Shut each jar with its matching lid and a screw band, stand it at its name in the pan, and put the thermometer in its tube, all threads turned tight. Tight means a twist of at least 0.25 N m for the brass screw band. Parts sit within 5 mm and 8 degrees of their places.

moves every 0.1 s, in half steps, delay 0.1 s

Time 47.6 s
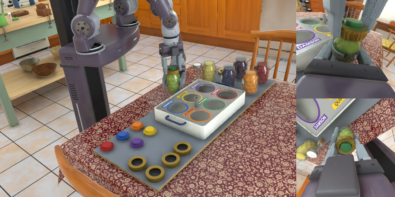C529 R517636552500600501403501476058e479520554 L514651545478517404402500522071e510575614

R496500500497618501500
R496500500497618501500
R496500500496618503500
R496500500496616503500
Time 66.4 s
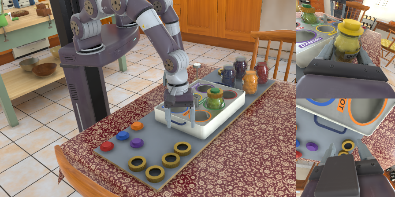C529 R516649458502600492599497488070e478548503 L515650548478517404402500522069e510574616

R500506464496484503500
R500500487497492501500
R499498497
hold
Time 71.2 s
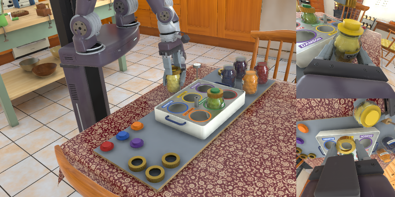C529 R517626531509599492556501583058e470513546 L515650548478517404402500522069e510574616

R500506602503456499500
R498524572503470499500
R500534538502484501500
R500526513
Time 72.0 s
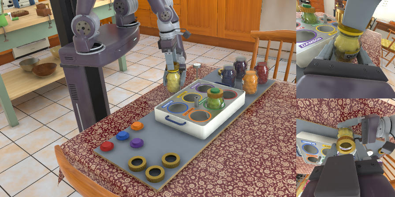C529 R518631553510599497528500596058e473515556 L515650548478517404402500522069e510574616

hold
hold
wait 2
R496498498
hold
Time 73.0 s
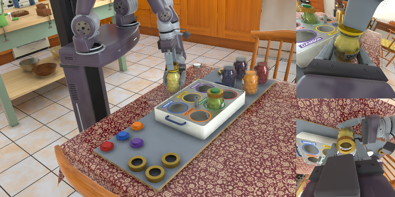C529 R517631553510599497528500596058e473515556 L515650548478517404402500522069e510574616

R501514503
R499512502
hold
R497502501
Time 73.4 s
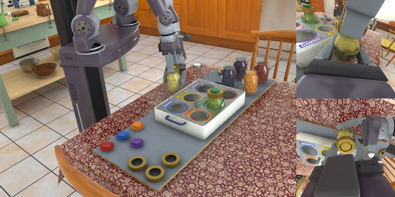C529 R518634553509600497528501596058e475517556 L515650548478517404402500522069e510574616

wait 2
R497488501
R497478501
R497480501
R498488499
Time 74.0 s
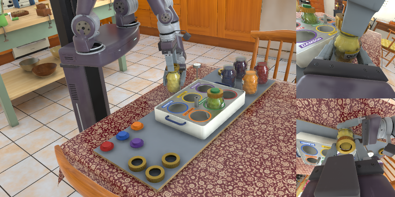C529 R518632553510599497528500596058e474516556 L515650548478517404402500522069e511574616

hold
hold
hold
hold
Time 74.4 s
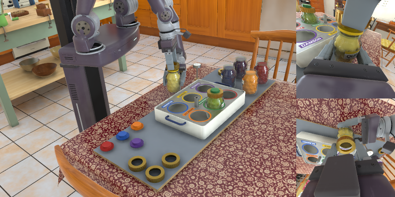C529 R518631553510599497528500596058e473515556 L515650548478517404402500522069e511574616

hold
R496506503
R496512503
R496514503
R497512501
R497508501
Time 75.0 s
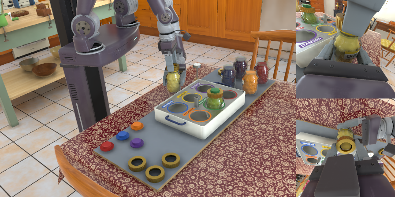C529 R517633553509599497528500596058e475516556 L515650548478517404402500522069e510574616

hold
hold
R497502501
R498504499
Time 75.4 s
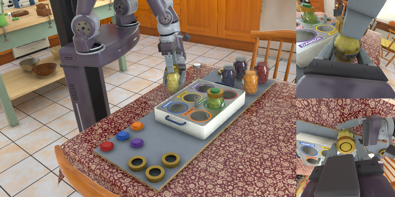C529 R517634553510599497528501596058e475517556 L515650548478517404402500522069e511574616

hold
R497504501500500500511
hold
hold
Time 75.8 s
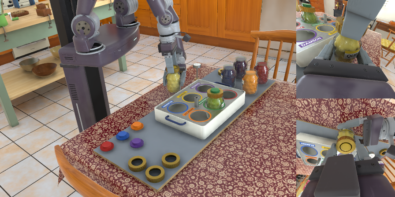C529 R517635553510599496528501596069e476517556 L515650548478517404402500522069e511574616

hold
R498500499502500501500
R498498499504500511500
R497498501506500519478
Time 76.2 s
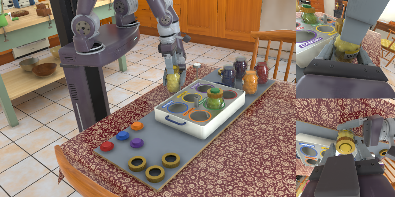C529 R517635553508600497528500596069e476517556 L515650548478517404402500522069e511574616

R499498502506500516500
hold
R497498501
R497498501500506500500
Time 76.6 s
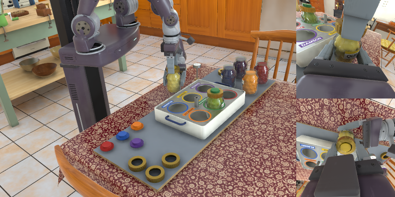C529 R517635553500600500528500596058e479519555 L515650548478517404402499522069e511574616

R497498501500536500500
R499500502498570499500
R500500500498596499500
R498500499498608499500
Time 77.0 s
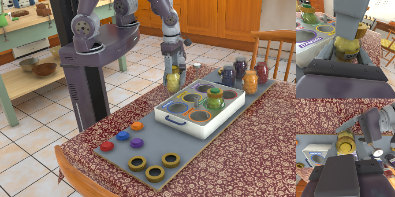C529 R517635553500600500559501581058e479519555 L515650548478517404402500522069e511574616

R498500499498614499500
R497500501498616499500
R497500501498616499500
R500500500498616499500
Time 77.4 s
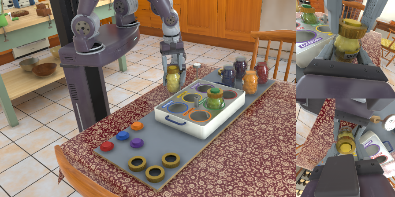C529 R517636553499600500600501510058e479519555 L515650548478517404403501522069e510574616

R498500499496618498500
R498500499496618498500
R497500501496616498500
R498500499496616498500
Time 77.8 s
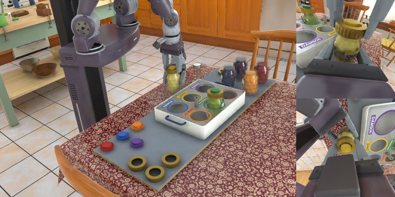C529 R517636553499600501572502431058e479519554 L515650548478517404403502522069e510575616

R498500499496616498500
R498500499496616498500
R498500499496616498500
R496500500496616498500
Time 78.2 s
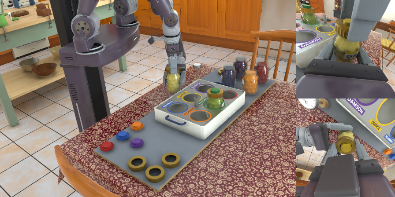C529 R517636553499600501494501400058e479520554 L515650548478517404403501522069e510575616

R496500500496616500500
R496500500497616501500
R496502500497616501500
R496500500497616501500
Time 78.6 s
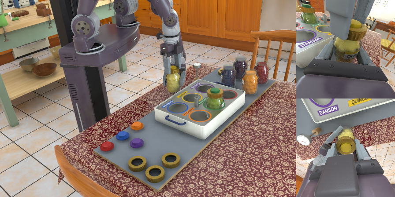C529 R517636553500600500421500438058e479519555 L515650548478517404402500522069e510575616

R496500500499618502500
R496500500499618502500
R496500500499616502500
R497500501499616502500
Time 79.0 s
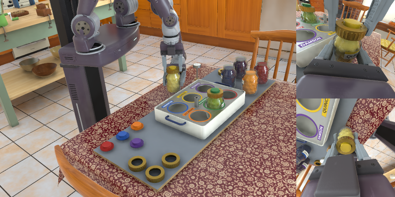C529 R517636553501600500402501520058e479520555 L515650548478517404402499522069e511574616

R497500501499616502500
R497500501499614502500
R497500501502604501500
R497500501502590501511
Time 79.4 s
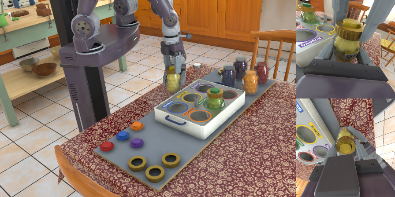C529 R517636553500600499449501586058e479520555 L515650548478517404402499522069e511574616

R497500501500554500500
hold
R499498502500502500500
R499498502500494500500
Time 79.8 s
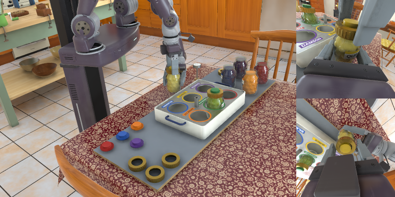C529 R517636553500600500480500598069e479520555 L515650548478517404402500522069e510574616

R497498501500464500500
R497498501500428500500
R498498499500402500500
R500498500502390501500
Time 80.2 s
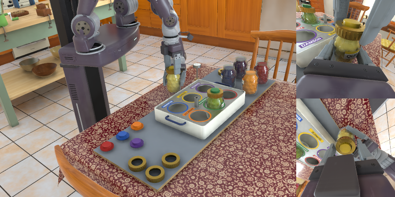C529 R517636553500600500447500585069e479520555 L515650548478517404402500522069e510574616

R499498502502384501500
R497498501500382500500
R497498501500382500500
R497498501502382501500
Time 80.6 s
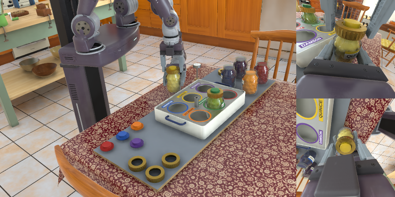C529 R517636553500600500401500516069e479520555 L515650548478517404402500522069e510574616

R497498501502382501500
R498498499502382501500
R498498499500382500500
R499498502500384500500
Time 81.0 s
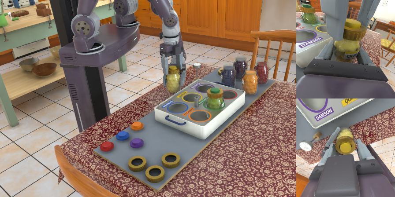C529 R517636553500600500425500434069e479520555 L515650548478517404402500522069e510574616

R499498502502394501500
R497498501502412501478
R497500501500446500500
hold
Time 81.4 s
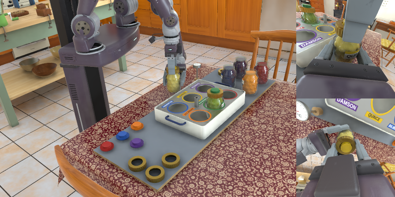C529 R517636553500600500486500401058e479520555 L515650548478517404402500522069e510574616

hold
R497498501500506500500
R498498499500536500500
R498500499500572500500
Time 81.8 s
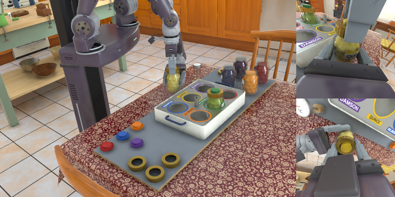C529 R517636553500600500485500401058e479520555 L515650548478517404402500522069e511575616

R497500501498598499500
R497500501498612499500
R497500501498616499500
R497500501498618499500
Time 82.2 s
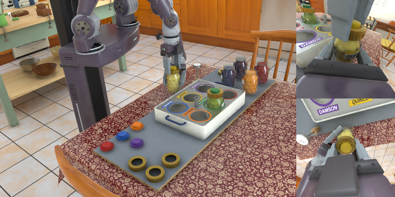C529 R517637553499600500423500437058e479520555 L515650548478517404402501522069e510575616

R497500501498618499500
R498500499498618499500 L499496502
R498500499496618498500
R498500499496618498500
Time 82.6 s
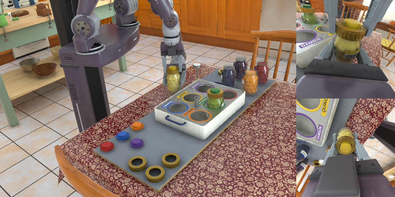C529 R517637553499600501402499519058e479520554 L515650548478517404402501522069e510574616

R497500501496616498500
R497500501498616499500
R498500499496606498500
R498500499496592498500
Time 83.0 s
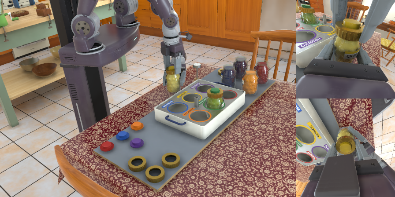C529 R517637553500600501448499585059e479520554 L515650548477517404403500524069e511575616

R499500502498558499500
R499498502500526500500
R497498501
hold
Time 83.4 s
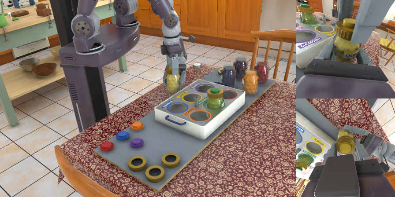C529 R517637553500600500478500598059e479520555 L515650548476517404403500524069e511575616

L500498500500496500525
hold
hold
hold
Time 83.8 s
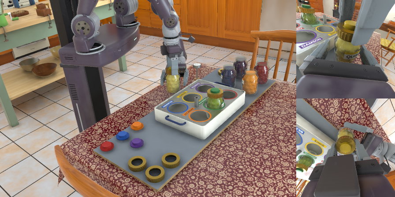C529 R517637553499600500480500598058e479521555 L515650548477517404403500523094e511574616

R500490500 L497500505
R499464497 L503500530500504500500
R502440492500502500500 L510498562500510500500
R516434468499510497500 L515498589500512500500
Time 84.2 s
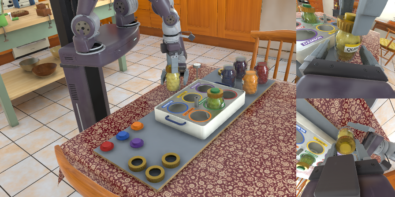C529 R517633552499600500480500598058e478519555 L516650552476517404403500525094e512574617

R531442437499520497500 L520498605500510500500
R540462413500524500500 L534496605500498500500
R545480402500526500500 L551492596500486500497
R548492397498526499500 L573488578500470500500
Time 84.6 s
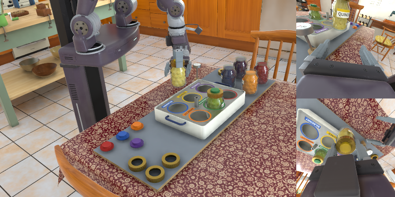C529 R524624538499600501494499600058e475516549 L522650574475517405403500526094e517574632

R547494398498524499500 L590484561500458500500
R536496415498518499500 L584486543500458500500
R525496439499514497500 L566488525500468500500
R515496465 L539492512500480500500
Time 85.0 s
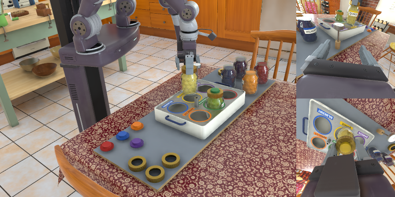C529 R533623519499600500510500600058e481522538 L540647585501517401400500499091e518572644

R505496485 L515494505
R502494496498500499500
R500494500 L499498502500498500500
hold
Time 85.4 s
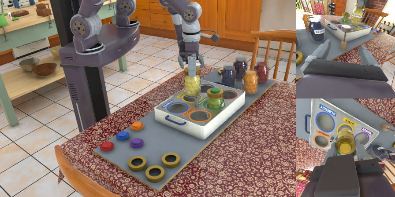C529 R534623515500600500512500599058e482524536 L544646586507517402400500493091e518571645

hold
hold
R496516498499500497500
R496536498498500495500
R496548500
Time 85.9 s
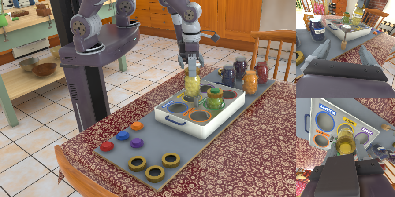C529 R534625515501600500512500599058e482524536 L544647586507517402400500493091e518571645

R497548501499502497500
R498544499 L500498500
R497536501500500500500
R497524501
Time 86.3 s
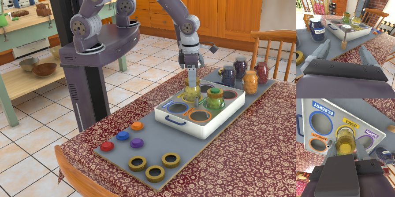C529 R534636515503600499513501599058e485530534 L544647586507517402400500493091e518571645

R497516501
R498506499
R497502501500500500514
hold
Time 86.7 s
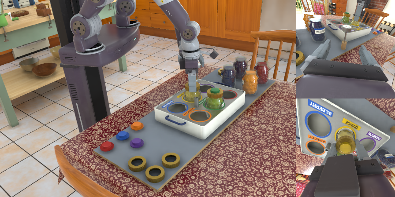C529 R534641515503600499512501599058e487532534 L544646586507517402400500493091e518571645

R497502501
hold
hold
hold
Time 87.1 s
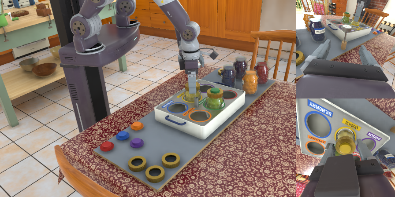C529 R534641515502600499512501599072e487533534 L544647586507517402400500493091e518571645

R496470500 L505496498501496498500
R491446496500498500497 L514496498501490498497
R465446481498484499500 L521496497501486498500
R434466466500470500500 L528494493500482500500
